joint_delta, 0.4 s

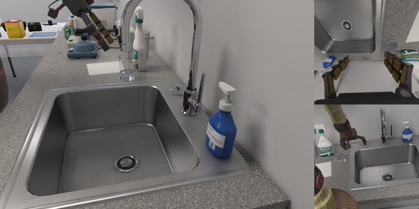R joints 15 8 40 107 3 -8 -16, 599 -153 341, 52 -15 -84, 8 99 -12, 115. Torso joints 400. Camera 576 -904 524, 23 85 -48, 97 -25 2

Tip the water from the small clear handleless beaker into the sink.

R410533550477463356635499
